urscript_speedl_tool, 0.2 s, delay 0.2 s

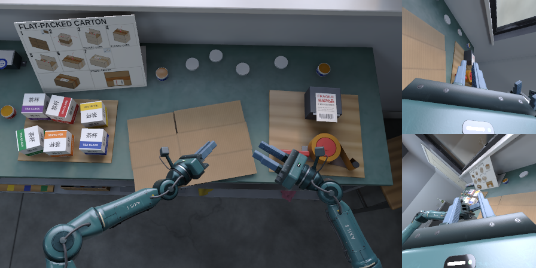R 166 908 241, -84 5 55, 48 56 67, 40. L 30 1036 292, 64 28 72, 53 -83 -15, 14. Base. Camera 1265, 0 95 30, 100 0 0

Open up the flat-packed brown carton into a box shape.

speedl(in_tool([-0.019, 0.073, 0.074, -0.16, 0.15, 0.69]), a=5) # right
rq_move(161) # right
speedl(in_tool([0.030, -0.129, 0.006, 0.33, 0.31, -0.54]), a=5) # left
rq_move(222) # left
set_base([0.000, 0.000, 0.00])
